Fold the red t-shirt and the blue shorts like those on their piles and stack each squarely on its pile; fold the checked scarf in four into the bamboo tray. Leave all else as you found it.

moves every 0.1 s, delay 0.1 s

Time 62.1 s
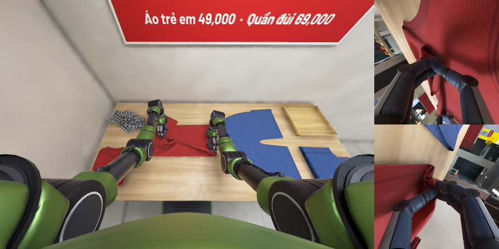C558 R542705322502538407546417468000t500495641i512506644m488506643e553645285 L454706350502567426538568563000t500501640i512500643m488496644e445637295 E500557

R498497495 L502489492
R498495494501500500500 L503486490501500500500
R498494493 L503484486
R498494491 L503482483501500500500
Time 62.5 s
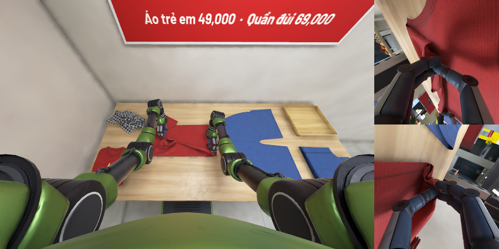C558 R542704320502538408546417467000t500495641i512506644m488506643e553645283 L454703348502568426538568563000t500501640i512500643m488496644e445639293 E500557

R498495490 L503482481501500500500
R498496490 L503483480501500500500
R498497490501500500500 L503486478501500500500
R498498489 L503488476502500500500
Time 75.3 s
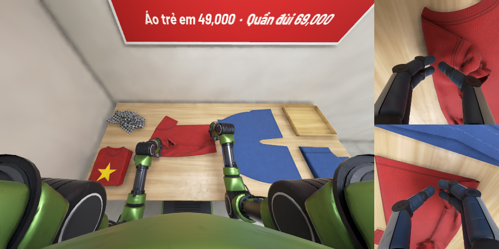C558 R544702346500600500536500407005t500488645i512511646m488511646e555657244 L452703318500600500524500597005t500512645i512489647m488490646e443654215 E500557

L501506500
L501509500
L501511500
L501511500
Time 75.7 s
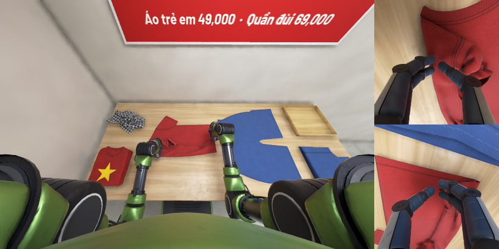C558 R544702346500600500536500407005t500488645i512511646m488511646e555657244 L452705318500600500524500597005t500512645i512489647m488490646e443654215 E500557

L501510500
L501508500
hold
L500503499
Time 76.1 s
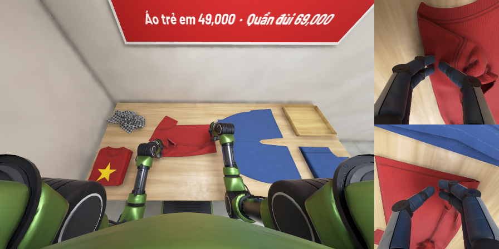C558 R544702346500600500536500407005t500488645i512511646m488511646e555657244 L452708319500600500524500597005t500512645i512489647m488490646e443654215 E500557

L500503499
L500503499
hold
L500502499
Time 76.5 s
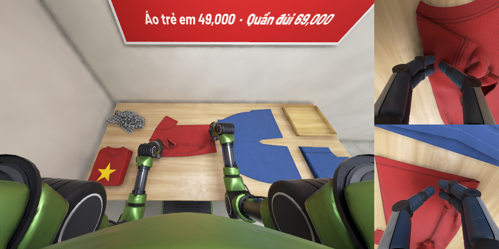C558 R544702346500600500536500407005t500488645i512511646m488511646e555657244 L452709319500600500524500597005t500511645i512489647m488490646e443654215 E500557

L500502499
hold
hold
Lt500503500i500497500m500496500
L500501500t500504500
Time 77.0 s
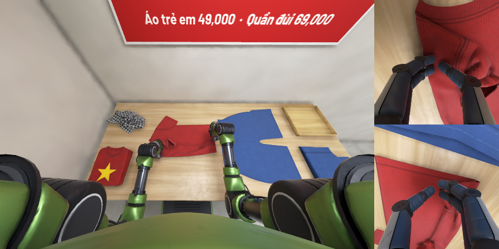C558 R544702346500600500536500407005t500488645i512511646m488511646e554657245 L452710319500600500524500597005t500511645i512489647m488490646e443654215 E500557

L500501502t500506500i500495500m500494501
L501501502t500507500i500494500m500493501
L501500503t500509501i500492500m500491501
L501501502t500508501i500492501m500491501
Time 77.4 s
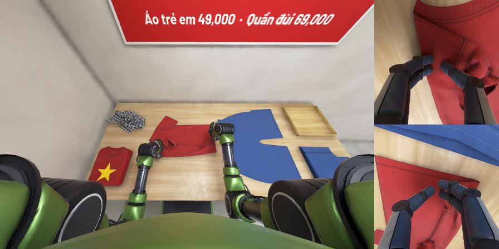C558 R544702346500600500536500407005t500488645i512511646m488511646e554657245 L452710319500600500524500597014t500516645i512485646m488485646e443654216 E500557

L501501503t500509501i500490501m500489501
L501501502t500508501
L501501502t500509501i500490501m500489501
L501501502
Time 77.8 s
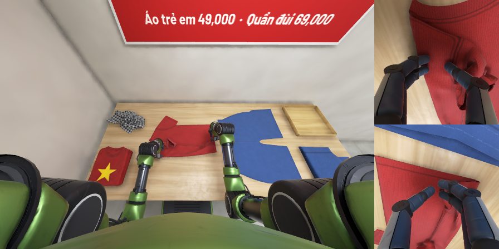C558 R544702346500600500536500407005t500488645i512511646m488511646e554657245 L453710321500600500524500597029t500524645i512478646m488478646e443654217 E500557

L501502503t500509500i500490500m500490500
L501502503
L501501502t500508499i500490500m500491500
L501501502t500506500m500492501
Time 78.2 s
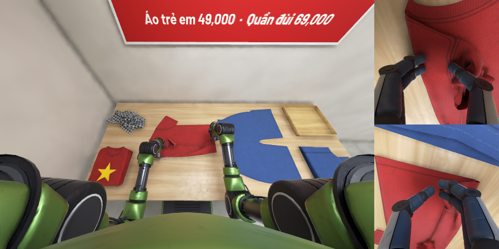C558 R544702346500600500536500407005t500488645i512511646m488511646e554657245 L453710322500600500524500597042t500530645i512472646m488471646e443655218 E500557

L501501502t500503500
L501501502t500497500i500501500m500502500
L501501502t500493499i500505500m500505499
L501501503t500496500i500504501m500504500
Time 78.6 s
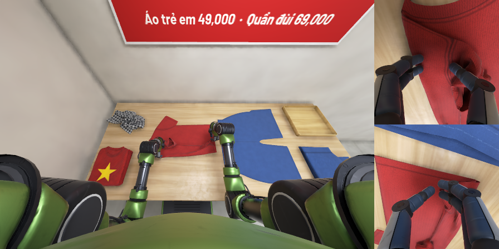C558 R544702346500600500536500407005t500488645i512511646m488511646e555657245 L453710323500600500524500597046t500531645i512469646m488468646e443655220 E500557

L501501504501500500500t500503501i500498501m500498501
L501501504t500508501i500494501m500494501
L501501503t500507501i500495501m500496501
L501501503t500510500i500492500m500492500
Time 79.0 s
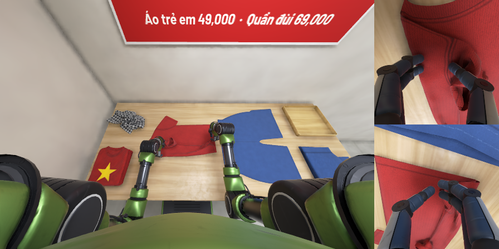C558 R544702346500600500536500407005t500488645i512511646m488511646e554657245 L453710324500600500524500597047t500532645i512468646m488468646e443655221 E500557

L501501503m500494500
L501501503t500513500i500489500m500490500
L501501503i500491501m500492501
L501501503t500516500i500486500m500487500
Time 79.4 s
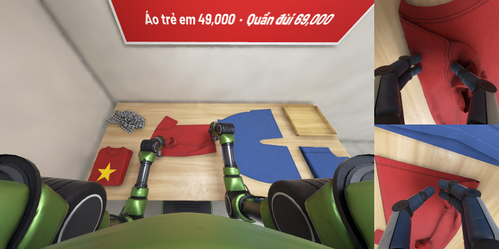C558 R544702346500600500536500407005t500488645i512511646m488511646e555657245 L454710325500600500524500597056t500537645i512464646m488463646e443655222 E500557

L501501503i500489500m500493500
L501501503t500514500i500489500
L501500503t500512499i500496500m500498500
L502500503i500499500
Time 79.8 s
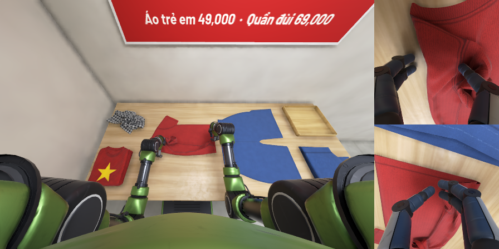C558 R544702346500600500536500407005t500488645i512511646m488511646e555657244 L454711326500600500524500597081t500551645i512452646m488454646e443655223 E500557

L502500503t500507499i500499500m500496500
L501501503m500497500
L501501503t500503500i500497500m500495500
L501501503
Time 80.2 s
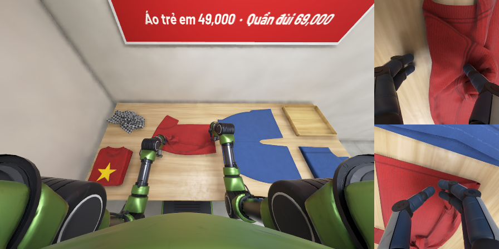C558 R544702346500600500536500407005t500488645i512511646m488511646e555657244 L454711327500600501524499597091t500559644i512451646m488451647e443656224 E500557

L501501503t500502501i500495500m500495500
L501501503t500501501
L501501503t500502501i500495500m500495500
L501502503
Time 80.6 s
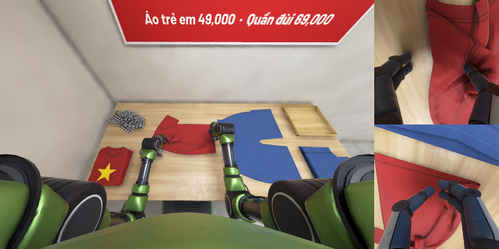C558 R544702346500600500536500407005t500488645i512511646m488511646e555657245 L455711329500600501524499597097t500560645i512446646m488446647e443656225 E500557

L501501503t500504500i500495500m500495500
L500501503
L500501503t500505500i500495500m500495500
L500501503i500496500
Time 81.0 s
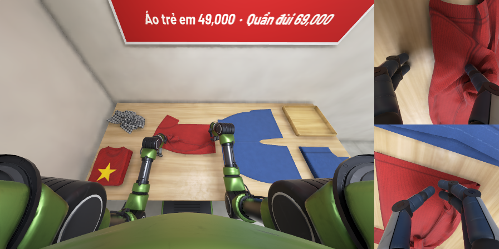C558 R544702346500600500536500407005t500488645i512511646m488511646e554657245 L455711330500600501524499597104t500563645i512442647m488441647e443656226 E500557

L501501503t500505500i500495500m500495500
L501501503t500504500
L501501503t500506500i500495500m500495500
L501501503
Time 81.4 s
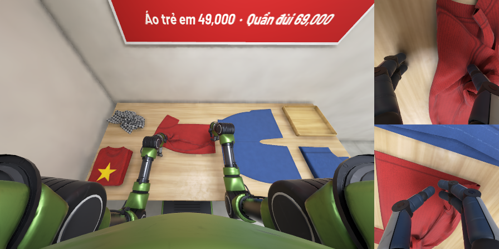C558 R544702346500600500536500407005t500488645i512511646m488511646e555657245 L455711331500600501524499597114t500568645i512437647m488436647e443656227 E500557

Lt500505500i500495500m500495500
L501501502
L501501503t500504499i500495500m500496500
L501501503i500497500m500497500
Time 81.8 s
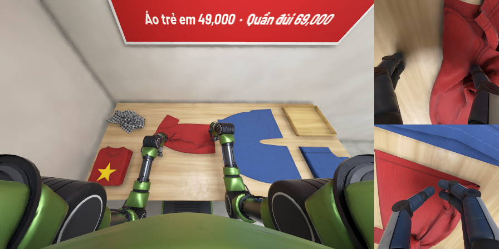C558 R544702346500600500536500407005t500488645i512511646m488511646e555657245 L456711332500600501524499597126t500574645i512431646m488431647e443656228 E500557

L500501503t500504499i500496500m500496500
L500501503m500497500
L500501503t500502500i500498500
Lt500500501
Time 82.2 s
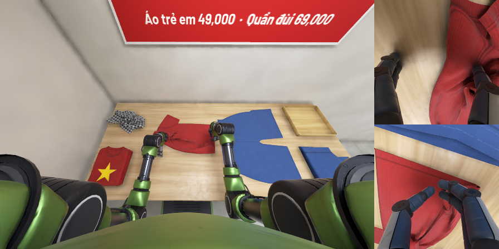C558 R544702346500600500536500407005t500488645i512511646m488511646e555657244 L456711333500600501524499597126t500578644i512426646m488426646e444656229 E500557

hold
L500501500t500498501
Lt500497501
Lt500497501
hold
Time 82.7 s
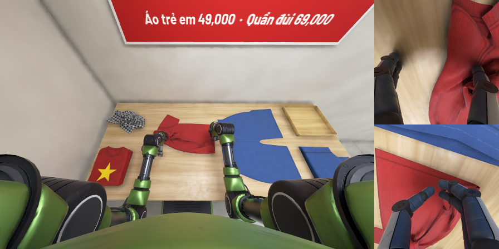C558 R544702346500600500536500407005t500488645i512511646m488511646e555657245 L456711334500600501524499597126t500578645i512426646m488426646e444656230 E500557

Lt500497502
Lt500497502
Lt500496502
hold
Lt500496501
Lt500495501i500502500m500502500
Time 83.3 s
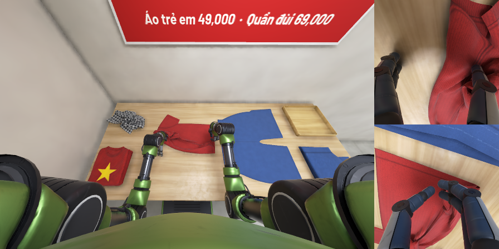C558 R544702346500600500536500407005t500488645i512511646m488511646e555657244 L456711334500600502524498597126t500576645i512426646m488426646e444656230 E500557

L499502496t500494502i500504501m500504501
L498502493t500497500i500502500m500502500
L498502491t500494502i500504501m500504501
L497502490t500483505i500512503m500512503
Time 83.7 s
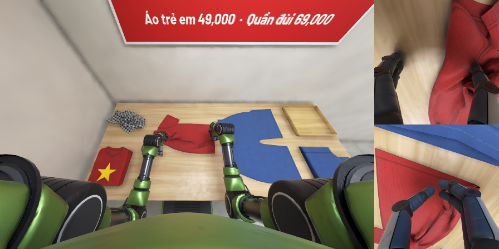C558 R544702346500600500536500407005t500488645i512511646m488511646e554657244 L456711333500600502524498597126t500575645i512429647m488429647e444656230 E500557

L497501490t500471506i500521504m500520504
L497502490498500501500t500463505i500526504m500526504
L497503489m500520502
L497504489t500475499i500517500m500518500
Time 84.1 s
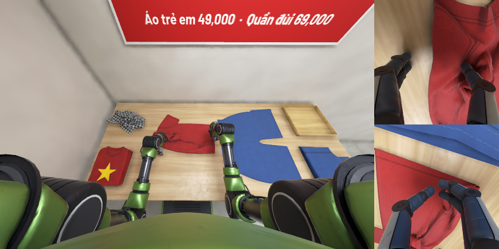C558 R544702346500600500536500407005t500488645i512511646m488511646e554657245 L455710332500600502524498597086t500551650i512448651m488447651e443656228 E500557

L497505489t500488497i500508498m500509498
L497504488t500522495i500483495m500482495
L497502488t500528495m500476495
L497501489t500520496i500496497m500491496
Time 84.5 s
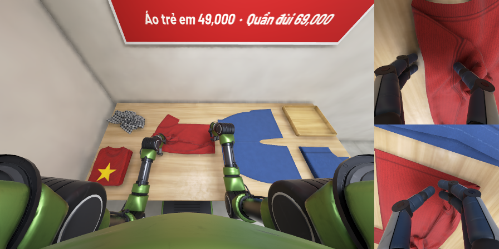C558 R544702346500600500536500407005t500488645i512511646m488511646e554657245 L454710329500600501524499597079t500547648i512451649m488451649e443656225 E500557

L497500491t500510495i500498498m500498498
L498500491t500504498i500499500m500501500
L498500491t500499500i500495500m500498501
L498500491t500494502i500499500m500501501
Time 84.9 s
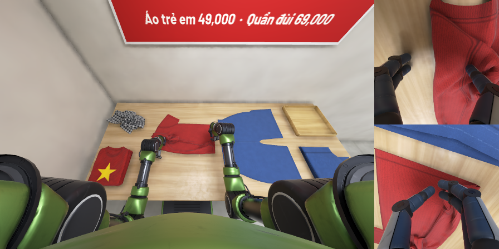C558 R544702346500600500536500407005t500488645i512511646m488511646e555657244 L454710325499600500524500597103t500564643i512444647m488443646e443655222 E500557

L498501491t500492502
L498502491t500493502
L498502491t500491501i500504500m500504500
L498501491499500500500t500497501i500502500m500501500
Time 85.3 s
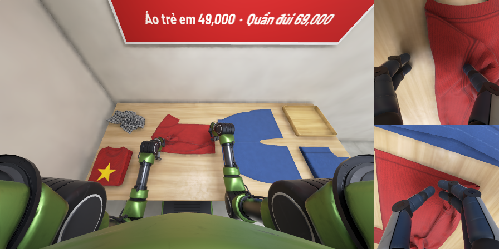C558 R544702346500600500536500407005t500488645i512511646m488511646e555657244 L453711323499600500524500597097t500558645i512445647m488444647e443655220 E500557

L497501490t500497500i500501500
L497501490t500489501i500508501m500507501
L497501490t500498500i500502500m500501500
L498501490t500495500i500505500m500504500
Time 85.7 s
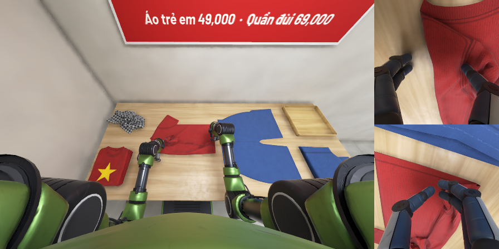C558 R544702346500600500536500407005t500488645i512511646m488511646e554657244 L452711321500600500524500597088t500554646i512449647m488448647e443654218 E500557

L498502490t500496500m500503499
L498501491i500504499
L497501491t500494501i500504500m500504500
L497501491t500494500i500505500m500505500
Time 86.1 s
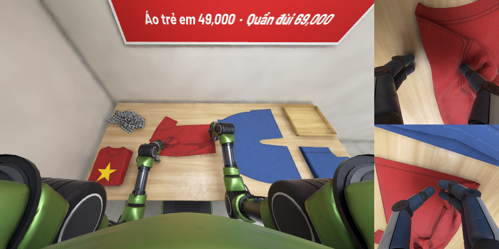C558 R544702346500600500536500407005t500488645i512511646m488511646e555657245 L452711318500600500524500597082t500552645i512453646m488452647e443654215 E500557

L497501490m500505500
L498502490t500495500i500504500m500505500
L498501490t500495500i500503500m500504500
L498501490t500494500
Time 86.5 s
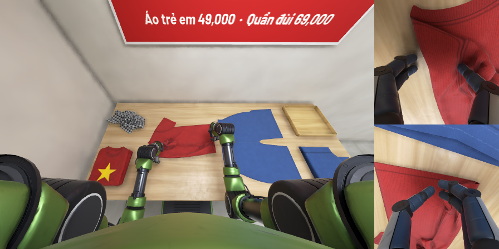C558 R544702346500600500536500407005t500488645i512511646m488511646e555657245 L451711316500600500524500597074t500548645i512457647m488457647e443653213 E500557

hold
Lt500491500i500507500m500506500
L499501497t500498500i500501500m500501500
Lt500498501
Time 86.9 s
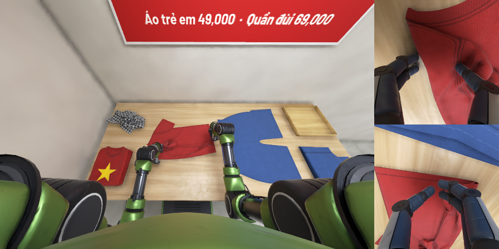C558 R544702346500600500536500407005t500488645i512511646m488511646e554657245 L451711314500600500524500597065t500543645i512461647m488460647e443652211 E500557

Li500497500m500498500
hold
Lt500498500
hold
Lt500497500i500503500m500503500
L499498499t500489500i500511500m500511500
L499494499t500488500i500512500m500512500
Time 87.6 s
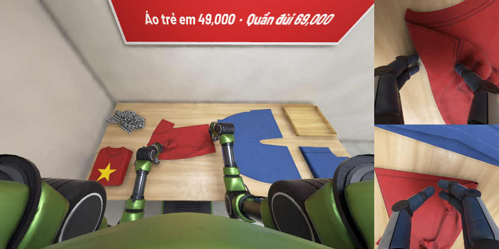C558 R544702346500600500536500407005t500488645i512511646m488511646e554657245 L451710314500600500524500597066t500543645i512459647m488460647e443652210 E500557

L499487499499500500500t500488500i500510500m500506500
L499481500t500495500m500505500
L499477502499501500500t500497499m500503499
L499476504500503500500t500485496i500512497m500514497
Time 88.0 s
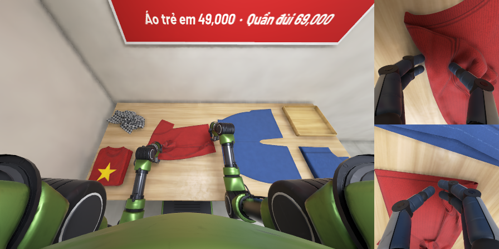C558 R544702346500600500536500407005t500488645i512511646m488511646e555657245 L451707314500600499524501597044t500531646i512471647m488469647e443652211 E500557

L498478508500505500500t500474491i500520494m500521494
L498480511500507500500t500501501i500499500m500499501
L497482517500509500500
L497483521500510500500
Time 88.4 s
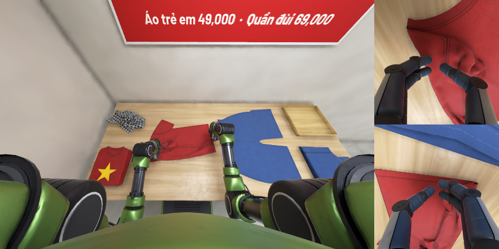C558 R544702346500600500536500407005t500488645i512511646m488511646e555657245 L450700316500600499528501596012t500513641i512484643m488484643e444653214 E500557

L496485527500510500500
L495487532500510500500m500498500
L495490534500510500500
L495493534500509500500
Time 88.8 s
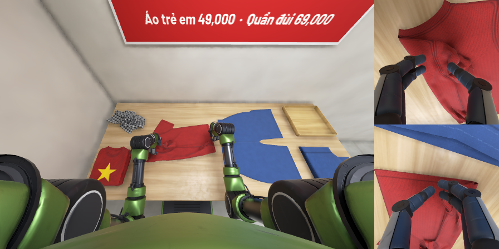C558 R544702346500600500536500407005t500488645i512511646m488511646e555657244 L449696324499600499538501592039t500529646i512472646m488473647e445655223 E500557

L496495530500507500500
L497496524500506500500
L497498515
hold
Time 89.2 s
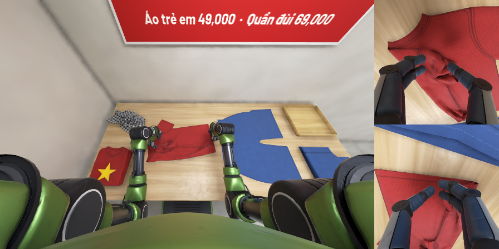C558 R544702346500600500536500407005t500488645i512511646m488511646e555657244 L447694334499600499546502589039t500529646i512472646m488472647e445657235 E500557

L499499502
hold
hold
hold
R500500499 L500500500
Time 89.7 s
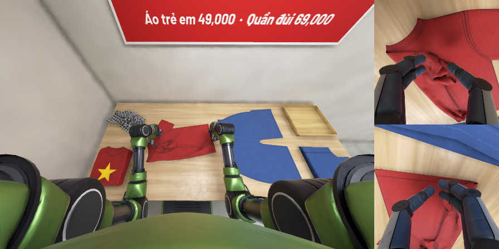C558 R544702346500600500536500407005t500488645i512511646m488511646e555657244 L447694336499600499548502588039t500529646i512472646m488472647e444657237 E500557

hold
R500500499e500495499 Le500495499
Re500490499 L500500499e500490498
Re500486499 Le500486497
R500501499e500483498 Le500483497
Re500480499 Le500480497
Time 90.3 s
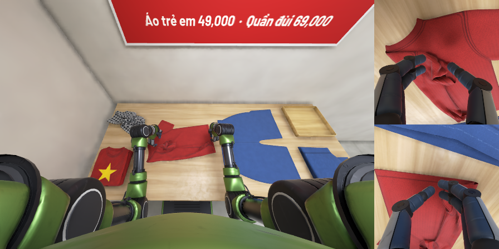C558 R544704346500600500536500407005t500488645i512511646m488511646e555657244 L447696336499600499548501588039t500529646i512472646m488472647e445657237 E500557

Re500477499 Le500477497
Re500475499 Le500474497
Re500473500 Le500473497
Re500472500 Le500472498
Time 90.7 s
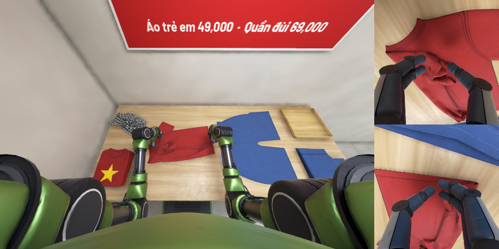C558 R544711346500600500536500407005t500488645i512511646m488511646e555657244 L447703336499600499548502588039t500529646i512472646m488472647e445657236 E500557

Re500472501 Le500472498
Re500472502 Le500472499
R500499500e500472503 Le500472500
Re500472504 Le500472501
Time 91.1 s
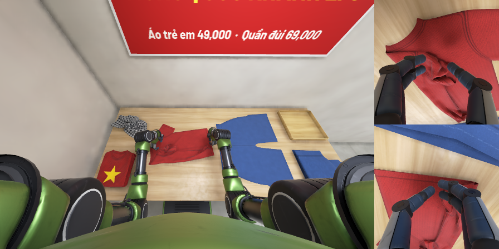C558 R544720346500600500536499407005t500488645i512511646m488511646e555657244 L447712336499600498548502588039t500529646i512472646m488472647e445657235 E500557

Re500472504 Le500473502
Re500475504 Le500475502
Re500478504 Le500478502
Re500482503 Le500482502
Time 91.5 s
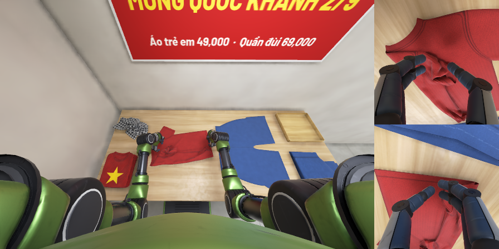C558 R544729346500600500536500407005t500488645i512511646m488511646e555656245 L447721336499600498548502588039t500529646i512472646m488472647e445657235 E500557

Re500485502 Le500486502
R500498499
R500498499 L500498499
hold
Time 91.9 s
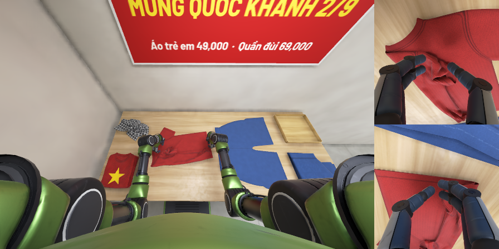C558 R544734346500600500536500407005t500488645i512511646m488511646e554656246 L447726336499600499548502588039t500529646i512472646m488472647e445657236 E500557

hold
hold
R500499498501497500500t500498500i500502500m500502500 L501500499500502500500t500498500i500501500m500502500
R499499498501495500500t500489500i500510500m500511500 L502500499500504500500t500496499i500502500
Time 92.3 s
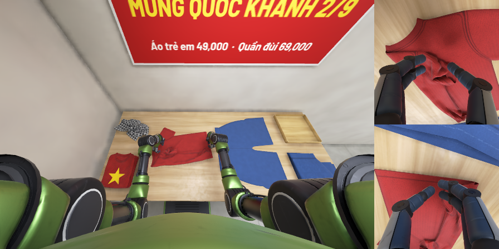C558 R544734346500600500536500407005t500488645i512511646m488511646e554656246 L447726336499600499548501588039t500529646i512472646m488472647e445657236 E500557

R499499497500491500500t500488500i500512500m500512500 L503501500500507500500t500486496i500510498m500510497
R498499496500487500500t500490500 L504501500500509499500t500497500i500501500m500502500
R498500495500483500500 L505502501500511499500t500487496i500510497m500511497
R497500494500481500500 L506502501500513499500t500503502i500498501m500498501
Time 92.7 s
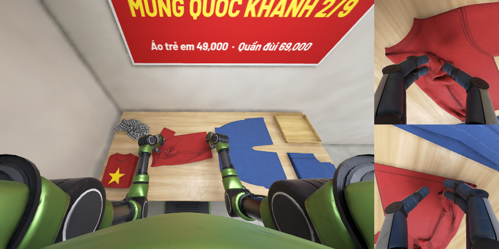C558 R543734345500600500546500411027t500477645i512521646m488521646e555656246 L448726336499600499554501584026t500521644i512477646m488478646e445657237 E500557

R497500494500479500500m500501500 L506503502501515500500t500504501i500499501
R497499494500479500500 L507503501501516500500i500497502m500496502
R497499494500479500500 L506503501501516500500t500504501
R496499494500478500500 L507503501500515499500
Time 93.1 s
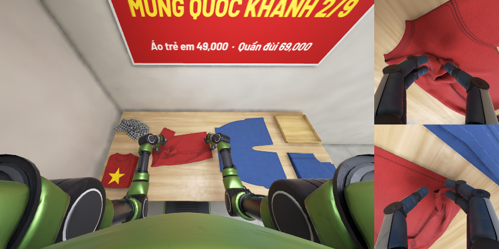C558 R542734343500600500565500424030t500476645i512523646m488523647e555656246 L450727337499600499567501574029t500523645i512477646m488477646e444657239 E500557

R496499494500478500500 L506503501500515499500
R496499494500478500500 L506502502500515500500
R497499494500479501500 L507502502500515500500
R497500494500479501500 L507503501500516500500
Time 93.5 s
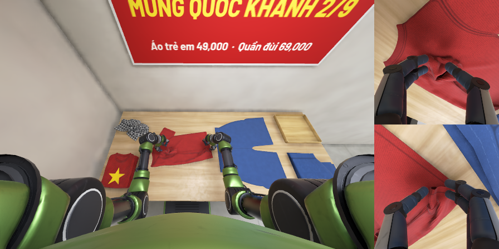C558 R541734342500600500581500441030t500476645i512523646m488523647e555656247 L452729338500600499579501562030t500524645i512477647m488477647e444657242 E500557

R497500494500478500500 L507503501500516499500
R496500494500478500500 L506503501500516499500
R496500493500478500500 L506503501500515499500
R496499494500479500500 L506503501500515500500
